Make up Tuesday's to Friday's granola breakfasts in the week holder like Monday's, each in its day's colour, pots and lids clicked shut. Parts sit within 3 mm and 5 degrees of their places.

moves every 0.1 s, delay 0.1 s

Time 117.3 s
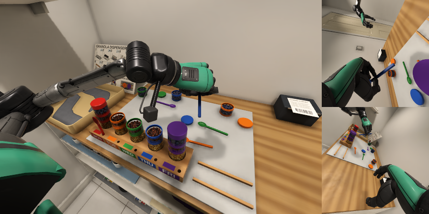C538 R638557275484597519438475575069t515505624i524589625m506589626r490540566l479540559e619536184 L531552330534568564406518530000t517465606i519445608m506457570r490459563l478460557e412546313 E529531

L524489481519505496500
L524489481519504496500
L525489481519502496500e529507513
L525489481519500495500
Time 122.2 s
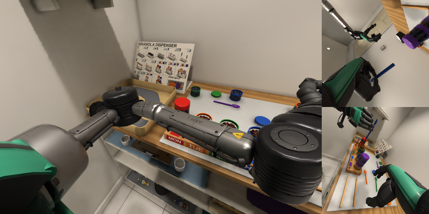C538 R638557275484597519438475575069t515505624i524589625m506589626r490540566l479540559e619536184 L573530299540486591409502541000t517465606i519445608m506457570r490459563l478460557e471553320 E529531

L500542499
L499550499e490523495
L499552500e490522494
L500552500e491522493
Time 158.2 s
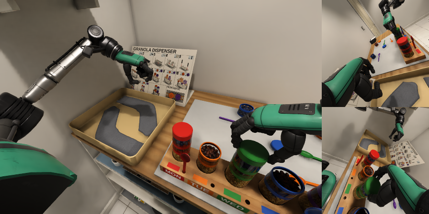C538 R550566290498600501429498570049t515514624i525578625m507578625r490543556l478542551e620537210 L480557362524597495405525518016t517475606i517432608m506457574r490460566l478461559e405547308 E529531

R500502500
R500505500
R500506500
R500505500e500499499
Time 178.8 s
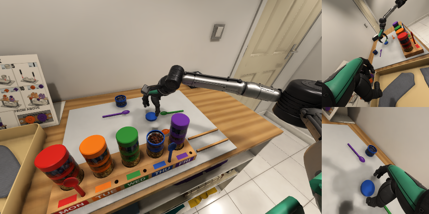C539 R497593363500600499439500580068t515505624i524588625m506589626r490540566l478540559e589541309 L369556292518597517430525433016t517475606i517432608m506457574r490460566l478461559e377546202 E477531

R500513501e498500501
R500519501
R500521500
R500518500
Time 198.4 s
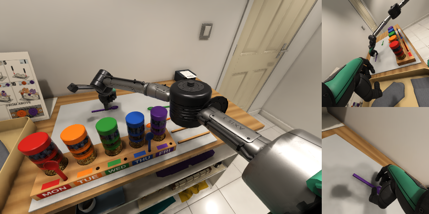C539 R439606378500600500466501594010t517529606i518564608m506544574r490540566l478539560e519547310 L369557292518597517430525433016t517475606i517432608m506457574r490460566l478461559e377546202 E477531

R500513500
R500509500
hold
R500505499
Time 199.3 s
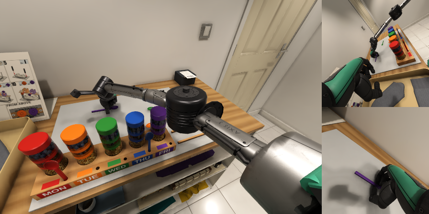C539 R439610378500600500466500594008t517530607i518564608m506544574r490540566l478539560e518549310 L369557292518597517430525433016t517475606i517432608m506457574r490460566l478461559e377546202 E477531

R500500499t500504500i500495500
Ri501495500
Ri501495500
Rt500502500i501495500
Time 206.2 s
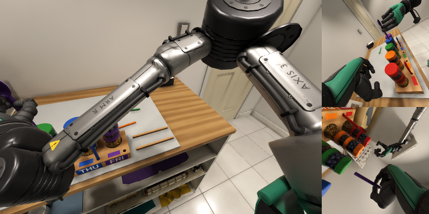C539 R428541304470500595405496470000t517535606i519555608m507544570r490541563l479539557e529506308 L369557292518597517430525433016t517475606i517432608m506457574r490460566l478461559e377546202 E477531

B489438500
B489441500
B490445501
B491451501
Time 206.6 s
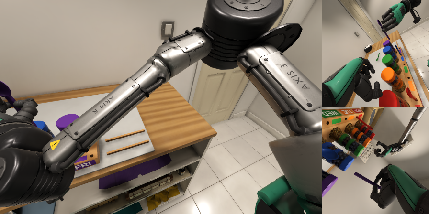C539 R428541304470500595405496470000t517535606i519555608m507544570r490541563l479539557e529506308 L369557292518597517430525433016t517475606i517432608m506457574r490460566l478461559e377546202 E477531

B492458500
B494466500
B495474500
B497483500
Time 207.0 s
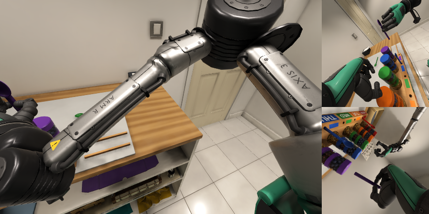C539 R428541304470500595405496470000t517535606i519555608m507544570r490541563l479539557e529506308 L369556292518597517430524433016t517475606i517432608m506457574r490460566l478461559e376546202 E477531

hold
hold
hold
hold
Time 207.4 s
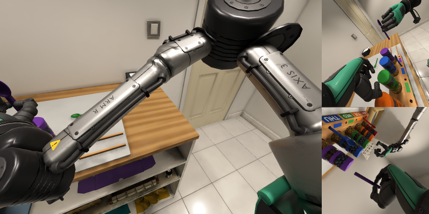C539 R428541304470500595405497470000t517535606i519555608m507544570r490541563l479539557e530506308 L369557292518597517430525433016t517475606i517432608m506457574r490460566l478461559e377546202 E477531

hold
hold
R501508500
R499519500
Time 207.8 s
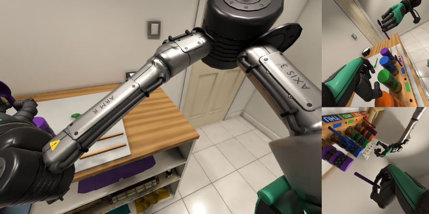C539 R428541304470500595405496470000t517535606i519555608m507544570r490541563l479539557e529506308 L369557292518597517430525433016t517475606i517432608m506457574r490460566l478461559e377546202 E477531

R499533500
R499542500e483521501
R500548500e484532505 Le500500500
R499549500e491548510
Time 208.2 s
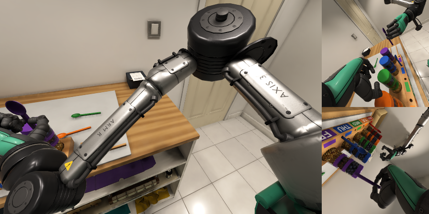C539 R428558304470500595405496470000t517535606i519555608m507544570r490541563l479539557e524516310 L369557292518597517430525433016t517475606i517432608m506457574r490460566l478461559e377546202 E477531

R500545500e496556510
R500537500e502550508
R500526499e503537504
R500516499e503524502
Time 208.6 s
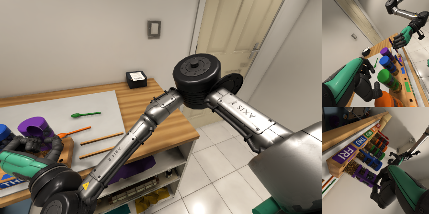C539 R427574304470500595405497470000t517535606i519555608m507544570r490541563l479539557e523536313 L369557292518597517430525433016t517475606i517432608m506457574r490460566l478461559e377546202 E477531

R501508500
hold
hold
hold
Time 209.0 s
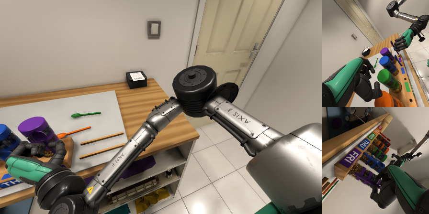C539 R428576304470500595405497470000t517535606i519555608m507544570r490541563l479539557e524539313 L369557292518597517430525433016t517475606i517432608m506457574r490460566l478461559e377546202 E477531

hold
hold
R499499499
hold
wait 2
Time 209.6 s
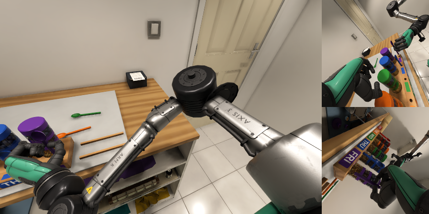C539 R427576304470500595405497470000t517535606i519555608m507544570r490541563l479539557e524539313 L369557292518597517430525433016t517475606i517432608m506457574r490460566l478461559e377546202 E477531

R500503500500498501500
R499506501500496501500e508508503
R499506502500494501500e512511504
R499505502500494501500e513510505
R500506501499495500500e512510504
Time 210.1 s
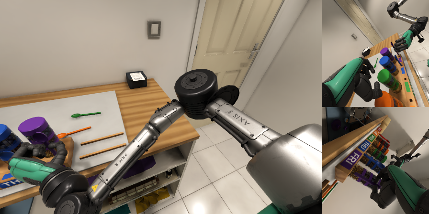C539 R427578304466500594406496466000t517535606i519555608m507544570r490541563l479539557e526542314 L369557292518597517430525433016t517475606i517432608m506457574r490460566l478461559e377546202 E477531

R499508501500496500500e509511502
R499507500e507512501
R500507500e504512500
Re503508500
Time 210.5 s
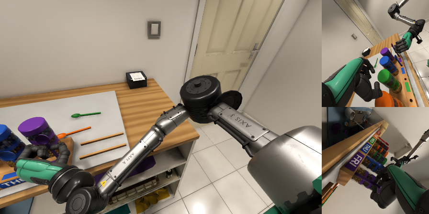C539 R426581304460500592408495460000t517535606i519555608m507544570r490541563l479539557e530547315 L369557292518597517430525433016t517475606i517432608m506457574r490460566l478461559e377546202 E477531

hold
R500500500
hold
hold
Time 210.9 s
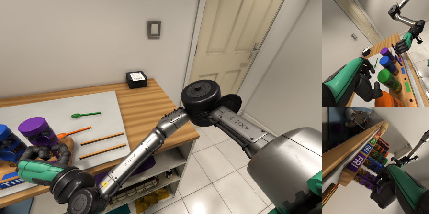C539 R426582305460500592408495460000t517535606i519555608m507544570r490541563l479539557e530548315 L369557292518597517430525433016t517475606i517432608m506457574r490460566l478461559e377546202 E477531

hold
R500506500e503510499
R500512500e506520498
R501514500e505519498
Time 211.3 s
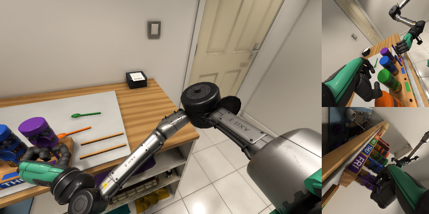C539 R426584305460500592408496460000t517535606i519555608m507544570r490541563l479539557e531550315 L369557292518597517430525433016t517475606i517432608m506457574r490460566l478461559e377546202 E477531

R501510500
R500506500
hold
R500500499
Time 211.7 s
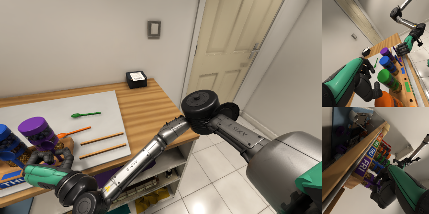C539 R426587305460500592408495460000t517535606i519555608m507544570r490541563l479539557e532555314 L369557292518597517430525433016t517475606i517432608m506457574r490460566l478461559e377546202 E477531

hold
Rt500501500
Ri500499500
Rt500499500i500501500
Rt500498500i500502500
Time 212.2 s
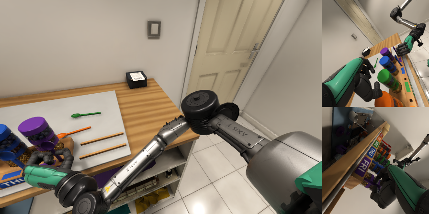C539 R426587305460500592408495460000t517535606i519555608m507544570r490541563l479539557e532555314 L369557292518597517430525433016t517475606i517432608m506457574r490460566l478461559e377546202 E477531

Rt500498500i500503500
Rt500497500
Rt500493501i499508499m500500502r500500501l500500501
Rt500491501i499511499r500500502l500500502
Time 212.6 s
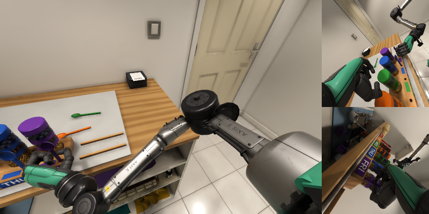C539 R426587305460500592408495460006t517531606i518559608m507544571r490541563l479539557e532555314 L369557292518597517430525433016t517475606i517432608m506457574r490460566l478461559e377546202 E477531

Rt500495500i499509500m500500502
Rm500500502r500500502l500500502
hold
hold
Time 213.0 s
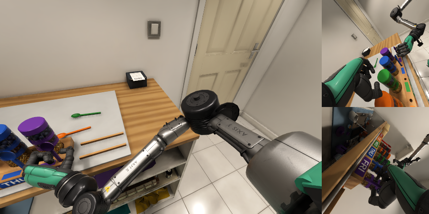C539 R426587305460500592408495460015t517526607i518568608m507544573r490541565l479539559e532555314 L369557292518597517430525433016t517475606i517432608m506457574r490460566l478461559e377546202 E477531

hold
hold
Rm500500501
hold
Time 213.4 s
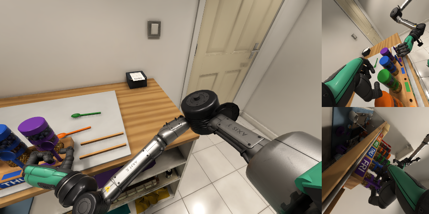C539 R426587305460500592408495460015t517526607i517568608m507544574r490541566l479539560e532555314 L369557292518597517430525433016t517475606i517432608m506457574r490460566l478461559e377546202 E477531

hold
hold
hold
hold
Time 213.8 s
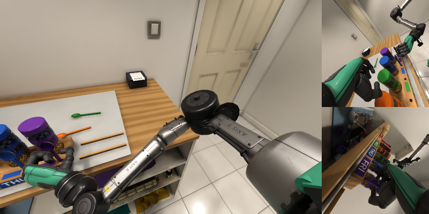C539 R426587305460500592408495460015t517526607i518568608m507544575r490541566l479539560e532555314 L369557292518597517430525433016t517475606i517432608m506457574r490460566l478461559e377546202 E477531

R504498492 L504496506t500498500i500502500
R507493486499500500500 L508493513500498501500i500502499
R506476486498500499500 L516498525499495502500m500500498r500500499l501500499
R506460493496500498500e505478506 L523505534499491504500t500498500m500500501r500500501l501500500
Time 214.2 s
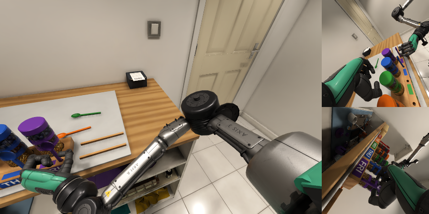C539 R428584301460501592408495460015t517526607i517568608m507544575r490541566l479539560e532554314 L372555297516597517431523431013t517473606i517433607m506457573r490460565l479461559e377547206 E477531

R515454504491501497500e519470511 L527511539499487506500t500500499i500501500m500500499r499500500l500500499
R527458514487502495500e535469512 L526513539498484508500m500500499r499500499
R538467521484502495500e551473511 L526516538498483508500t500501500i500500501m500499501r500500501l500500501
R544476524483502495500e559477506 L526516538499483508500t500499500i500501500m500499500r500500499l501500500
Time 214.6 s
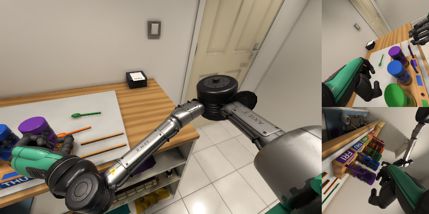C539 R435569303462515591407495462015t517526606i517568608m507544575r490541566l479539560e540545318 L381560311506599516443516420013t517473606i517434607m506457572r490460565l478461558e378548210 E477531

R546484526481502496500e567480501 L526518538499483509500m500500499l501499499
R546486526481502496500e567481493 L526517538498482509500t500499500m500500501r500500501l500500501
R546489527481502496500e569482486 L526518538498482508500t500499500i500502500m500500501r500500501l500500501
R546491527481502496500e566483479 L525518538499482508500m500500499r500500499l500500499
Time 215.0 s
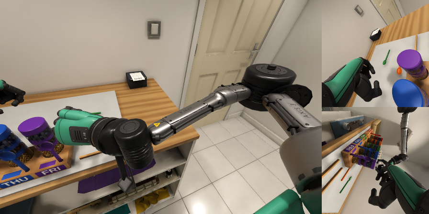C539 R457563315466543583406491467015t517526606i517568608m507544575r490541566l479539560e573534316 L392568328489599512466508406011t517472606i518435607m506457573r490460566l479461559e380551222 E477531

R547492528480503496500 L525519538499483509500i500501500m500500501r500499500l501500500
R547492528480503496500 L525519538498483509500r500500501l500500501
R546492528481503496500 L525520537498483509500r500500501l500500501
R546492528481504496500 L524521537498482509500
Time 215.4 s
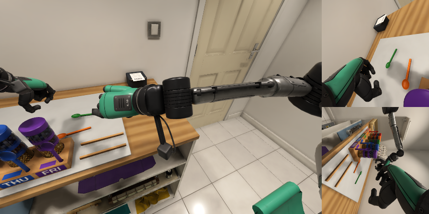C539 R474561324471563572405487472015t517526606i517568608m507544575r490541566l479539560e592531307 L401575342478597506485503401010t517471606i518435608m506457574r490460566l479461560e385553234 E477531

R546492528481504495500 L523523536498482509500
R546492528480504495500 L523524536499482509500
R546493528481504495500 L522527534499483509500
R546493527481504495500 L520530532499485508500
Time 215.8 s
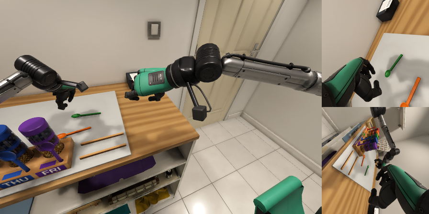C539 R493559334478582553403487481015t517526606i517568608m507544575r490541566l479539560e606530295 L410584356466594497510500400010t517471606i518435608m506457574r490460566l479461560e397554253 E477531

R546493527481503494500 L516531525499488506500
R545493527481503494500 L511530517499492504500
R544494527481504494500 L505524509
R545494527482504494500 L502517504500499501500
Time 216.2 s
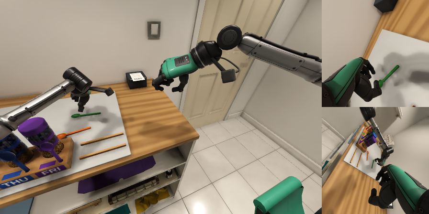C539 R515556346488595528401490490015t517526606i517568608m507544575r490541566l479539560e610532291 L416597365461591490525499403010t517471606i518435608m506457574r490460566l479461560e415556265 E477531

R547495527483503500500 L500509501
R548496528485502507500
R550498528487502510500e503501496 Le499501500
R549499527490502509500
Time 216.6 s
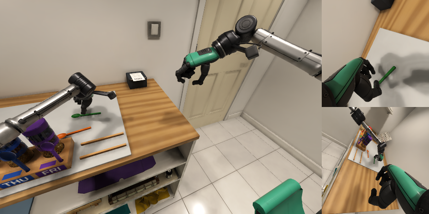C539 R535555356481598507402481496015t517526606i517568608m507544575r490541566l479539560e611532290 L416599366460591490525500403010t517471606i518435608m506457574r490460566l479461560e415557266 E477531

R542501524493501506500
R533505519495500503500
R522507512498500501500 L500500500
R514508507
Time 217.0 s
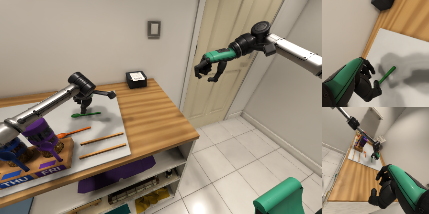C539 R548556363475597500403475498015t517526606i517568608m507544575r490541566l479539560e610532291 L416599366460591490525500403010t517471606i518435608m506457574r490460566l479461560e415557266 E477531

R506505503
hold
hold
hold
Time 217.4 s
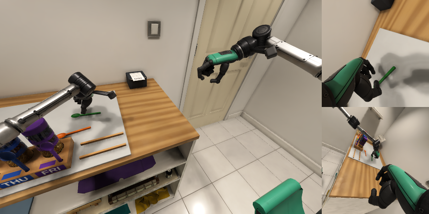C539 R551557364475597500403475498015t517526606i517568608m507544575r490541566l479539560e610533291 L416599366461591490525500403010t517471606i518435608m506457574r490460566l479461560e416557266 E477531

hold
hold
L499500499
hold
hold
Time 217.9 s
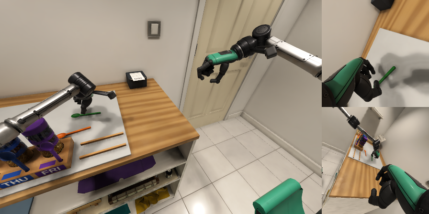C539 R550557364475597500403475498015t517526606i517568608m507544575r490541566l479539560e609533291 L416599366460591490525500403010t517471606i518435608m506457574r490460566l479461560e415557266 E477531

hold
L501508499500499500500
L501517499
L501520499500499500500e502505499
L500516499
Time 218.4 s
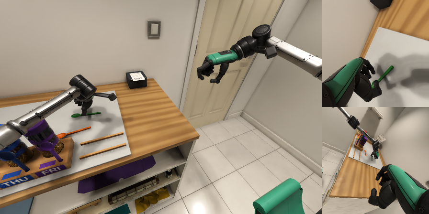C539 R550557364475597500403475498015t517526606i517568608m507544575r490541566l479539560e609533291 L416604366461591489526500403010t517471606i518435608m506457574r490460566l479461560e416559265 E477531

L500511499
L500509499
hold
L501504499500500500500t500500501
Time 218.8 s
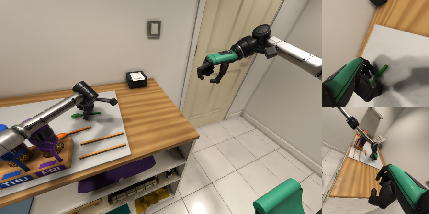C539 R550557364475597500403475498015t517526606i517568608m507544575r490541566l479539560e610533291 L416608366461591490526500403010t517471606i518436607m506457574r490460566l479461560e416560265 E477531

hold
Li500500502
Lt500498500i500502501
L501502500t500495500i500504501
L501500499
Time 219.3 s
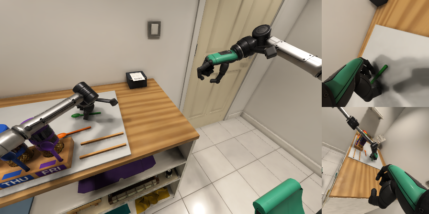C539 R550557364475597500403475498015t517526606i517568608m507544575r490541566l479539560e609533291 L416607366460591490526501403009t517470606i518436607m506457574r490460566l479461560e416560265 E477531

L501499499i500505500
Li501505500
Li501505500
Lt501499500i501505500
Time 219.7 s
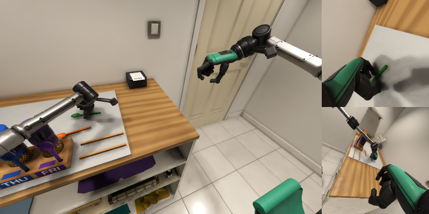C539 R550557364475597500403475498015t517526606i517568608m507544575r490541566l479539560e610533291 L417607365461591490526500403002t517466606i518440608m506457574r490460566l479461560e416560265 E477531

Lt500498500i500505500
Lt500497500i500505500
Lt500497500i500505500
Lt500500499i500502499
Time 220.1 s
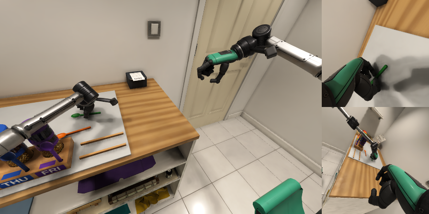C539 R550557364475597500403475498015t517526606i517568608m507544575r490541566l479539560e610533291 L417607365461591490526500403000t517464607i519445609m506457574r490460566l479461560e416559265 E477531

Lm500500498r500500498l500500498
Lm500500497r500500497
Li500501499
Lm500500498l501500499
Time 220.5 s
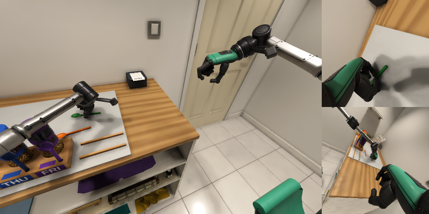C539 R550557364475597500403475498015t517526606i517568608m507544575r490541566l479539560e610533291 L417607365461591490526500403000t517465606i519445608m506457572r490460564l478461558e416560265 E477531

hold
L500497500r500499499
L500493500
L501488500t500498500i500501500
